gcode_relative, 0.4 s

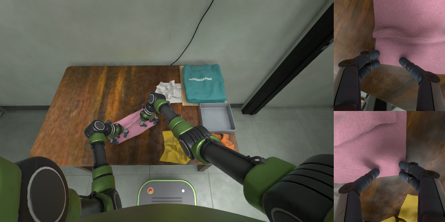R 523 112 17, 1 -1 -100, 50 -87 2, 40, tips 0 -29 145, 12 27 147, -12 28 147. L 420 287 17, -1 2 -100, 55 -83 -2, 40, tips 0 29 145, 12 -28 146, -12 -27 147. Base. Head 0 60. Camera 99 1 919, 50 0 -87, 0 -100 0

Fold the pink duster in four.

T1 G91 G1 X-2.6 Y4.3 Z0.0 A0.0 B0.0 C0.0 S25.7
T1 M100 (thumb) 0.0 4.2 0.0
T1 M100 (index) 0.0 -4.7 -0.1
T1 M100 (middle) 0.0 -4.8 -0.1
T2 G91 G1 X3.7 Y-4.5 Z-0.1 A0.0 B0.0 C0.0 S25.6
T2 M100 (thumb) 0.0 -3.1 0.0
T2 M100 (index) 0.0 4.9 0.0
T2 M100 (middle) 0.0 4.9 0.0
